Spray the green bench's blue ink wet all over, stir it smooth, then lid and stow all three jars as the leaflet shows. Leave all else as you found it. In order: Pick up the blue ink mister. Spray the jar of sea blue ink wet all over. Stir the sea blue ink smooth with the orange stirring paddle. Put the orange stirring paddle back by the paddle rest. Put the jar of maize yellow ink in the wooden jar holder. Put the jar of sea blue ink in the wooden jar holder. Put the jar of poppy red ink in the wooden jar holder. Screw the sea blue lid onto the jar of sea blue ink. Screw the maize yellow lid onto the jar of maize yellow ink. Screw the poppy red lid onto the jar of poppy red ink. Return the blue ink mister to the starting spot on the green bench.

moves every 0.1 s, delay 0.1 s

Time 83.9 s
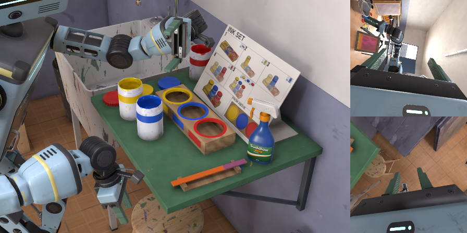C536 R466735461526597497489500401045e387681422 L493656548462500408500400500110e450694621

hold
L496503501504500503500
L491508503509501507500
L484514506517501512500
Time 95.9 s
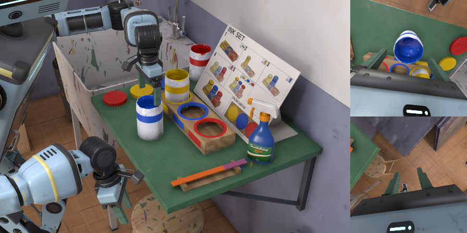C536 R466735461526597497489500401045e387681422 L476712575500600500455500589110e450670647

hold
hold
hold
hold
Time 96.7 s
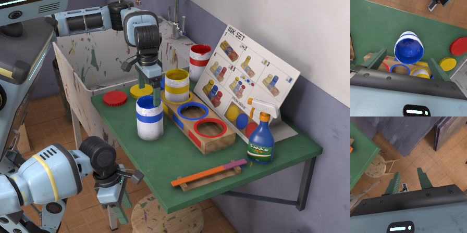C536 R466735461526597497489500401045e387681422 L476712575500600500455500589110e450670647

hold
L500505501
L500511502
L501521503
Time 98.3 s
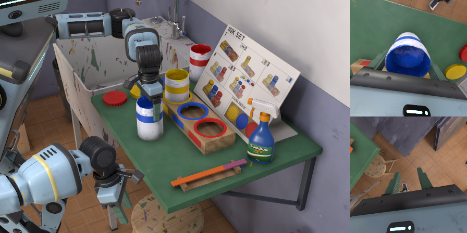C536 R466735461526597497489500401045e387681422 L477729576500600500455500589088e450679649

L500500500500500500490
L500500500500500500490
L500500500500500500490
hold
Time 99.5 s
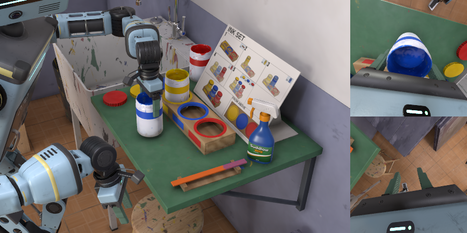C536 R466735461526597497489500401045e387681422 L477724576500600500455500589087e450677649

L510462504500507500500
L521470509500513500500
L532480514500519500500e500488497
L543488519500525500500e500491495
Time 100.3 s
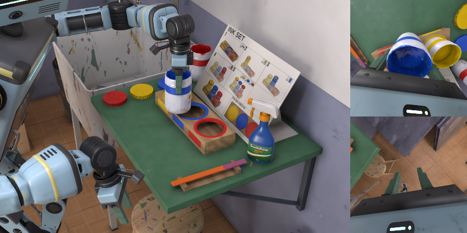C536 R466735461525597497489500401045e387681422 L504709588499600500509501600087e451668643

L525507511500515499500e502501486
L514507506500509499500
L506505502
L501502500501501500500
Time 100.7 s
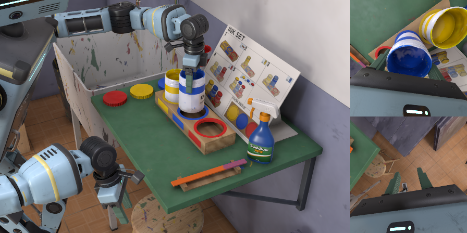C536 R466735461525597497489500401045e387681422 L514712592500600500529500596087e452669637

hold
L499498500500500500500
hold
hold
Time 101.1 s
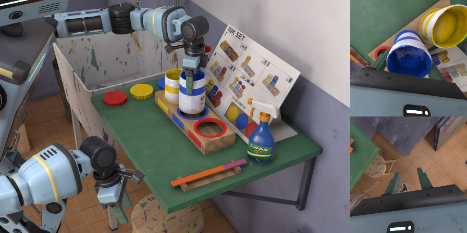C536 R466735461526597497489500401045e387681422 L514713592500600500529500596087e452669637

hold
hold
hold
L499497499
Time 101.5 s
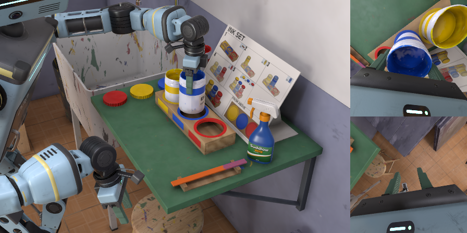C536 R466735461526597497489500401045e387681422 L514713592500600500529500596087e452669637

hold
hold
hold
L500498500
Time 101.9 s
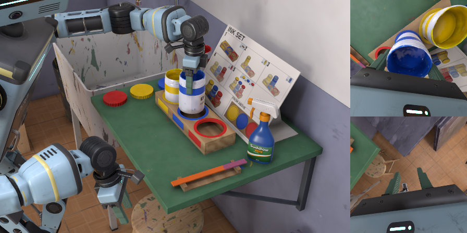C536 R466735461526597497489500401045e387681422 L514713592500600500529500596087e452669637

L501499499
L503501498
L503504498
L502508498
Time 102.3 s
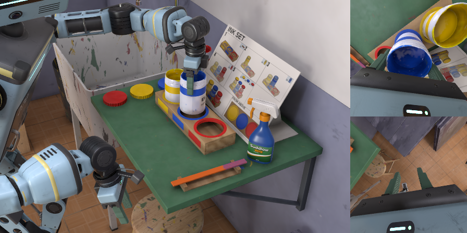C536 R466735461526597497489500401045e387681422 L515714591500600500529500596087e452669636

L500512499
L500516500
L500519501
L499519500
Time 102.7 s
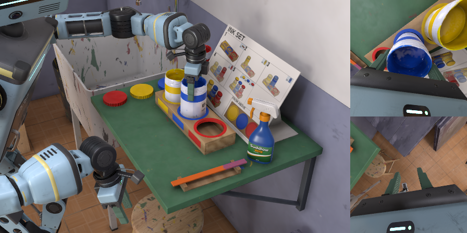C536 R466735461526597497489500401045e387681422 L515720591500600500529500596087e452673635

L499515500
L499508500
L499503500
hold
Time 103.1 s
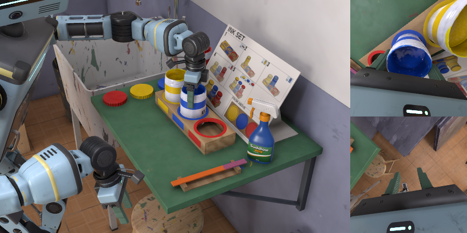C536 R466735461526597497489500401045e387681422 L515727591500600500529500596087e452677636

L500500500
hold
hold
L500502500500500500518
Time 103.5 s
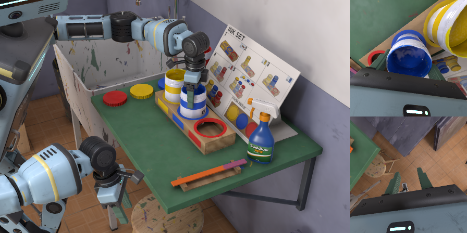C536 R466735461526597497489500401045e387681422 L515727591500600500529500596087e452677636

hold
hold
L500500500
hold
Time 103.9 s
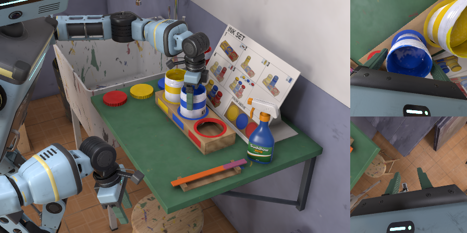C536 R466735461526597497489500401045e387681422 L515727591500600500529500596105e452677636

hold
L500498500
L500490500
L500480500
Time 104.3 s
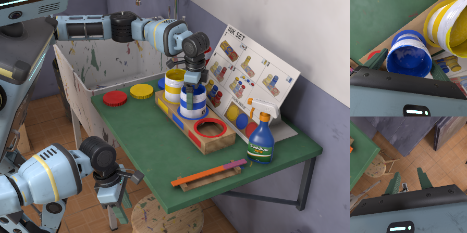C536 R466735461526597497489500401045e387681422 L515727591500600500529500596105e452677636

L500468504e499481501
L500461509500500499500e498476506
L501462520499499498500
L502470531499499497504
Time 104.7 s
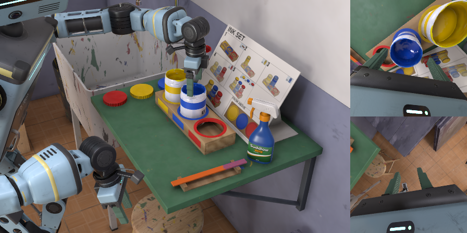C536 R466735461526597497489500401045e387681422 L515712594501600500529500596105e452670637

L502477542498499495500
L502483549498499494500
L503490553498498494500
L503494554498498494500
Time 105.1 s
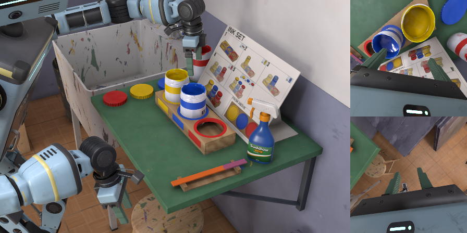C536 R466735461526597497489500401045e387681422 L516703613509600497527500596109e448666652

L502498554499498494500e481501541
L502499554499499494500e481501537
L503500555498499494500e480504534
L503503555498498494500e479506532
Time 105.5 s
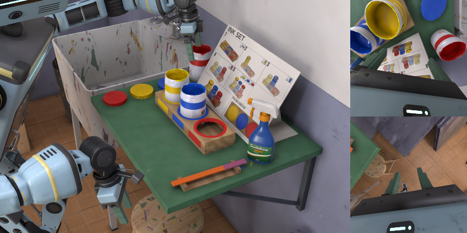C536 R466735461526597497489500401045e387681422 L517702636519598495525500597109e441667670

L503507554499498494500e479507529
L502511552499498494500e480510526
L502514549498498494500e481510523
L502518545499499494500
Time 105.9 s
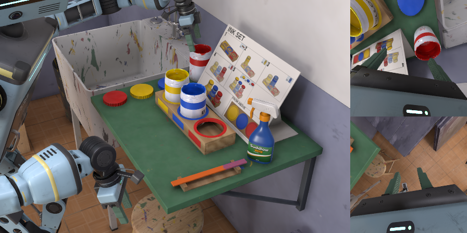C536 R466735461526597497489500401045e387682422 L518705659528596494522500597109e432670682

L502516534499499495500
L501508521
L500504510
hold
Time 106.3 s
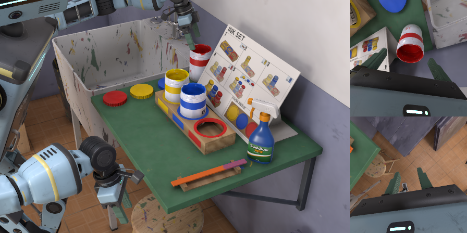C536 R466735461526597497489500401045e387681422 L519711672533594492521501598109e426674689

hold
hold
L502501501
L503503503500500499500
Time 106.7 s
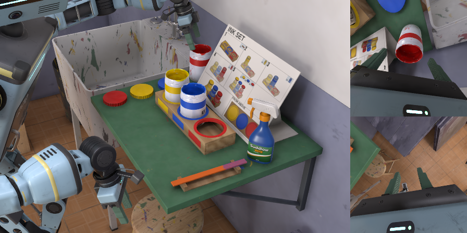C536 R466735461526597497489500401045e387681422 L519711673533594492521500598109e426674689

L506509504
L509515504
L511524501501500500500
L512530499
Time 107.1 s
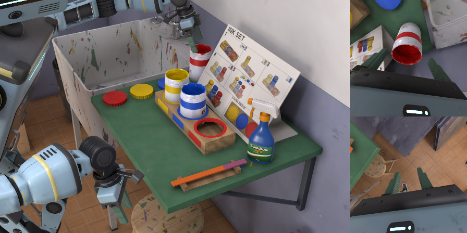C536 R466735461526597497489500401045e387681422 L522716674534594492521500598109e428676687

L511531498
L509526499
L506517499
L503509500
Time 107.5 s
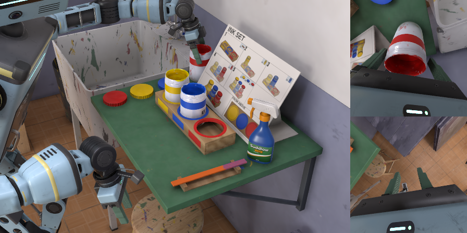C536 R466735461526597497489500401045e387681422 L527728673533594493521500598109e431681684

hold
hold
L500500499500500500460
L500500500500500500460
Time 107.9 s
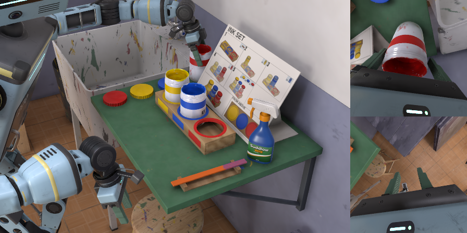C536 R466735461526597497489500401045e387681422 L527729673534594493521499598109e432682683

L500500500500500500460
L500500500500500500460
L500500500500500500460
L500500500500500500490
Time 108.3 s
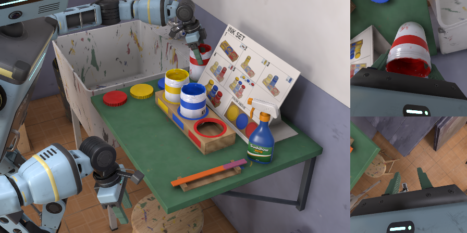C536 R466735461526597497489500401045e387681422 L527730673534594493521500598084e432682683

L500500500500500500490
L500500500500500500490
hold
hold
